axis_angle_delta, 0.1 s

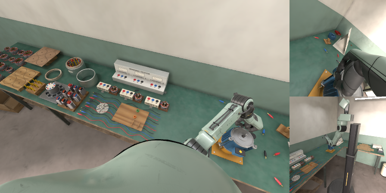R 586 -434 181, -1 -4 -100, 2 -100 4, 0, tips 20 42 129, 25 66 131, 8 54 76, -13 51 67. Base. Head 19 54. Camera 98 24 923, 55 19 -81, 33 -94 0

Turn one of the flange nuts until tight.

position: -0.2 0.1 -0.1; rotation: 0.77 0.64 0.06 0.2; thumb: 0.0 0.0 0.0; index: 0.0 0.1 0.0; middle: 0.0 0.0 0.0; ring: 0.0 -0.1 0.0
base: 0.0 0.0 0.0
head: -0.2 0.0
